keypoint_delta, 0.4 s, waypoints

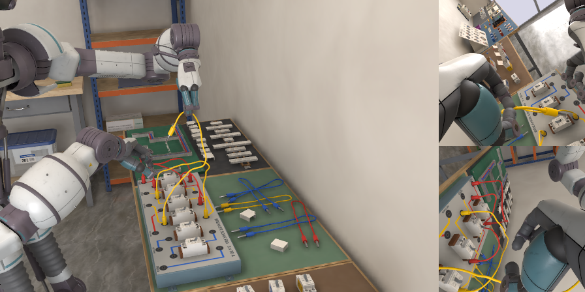R -219 607 1300, 69 68 23, -20 -14 97, 12, tips 24 35 133, 26 80 135, 8 54 92. L -110 464 1378, 0 100 -3, -24 3 97, 0, tips 25 -49 133, 28 -63 134, 9 -56 78. Base. Camera 843, -1 38 92, 100 4 0

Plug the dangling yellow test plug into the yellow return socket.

R529396522471527488472525497t499500500i500500500m500500501 L500501500498500504500500496t503478487i505519486m500500501 B500500500
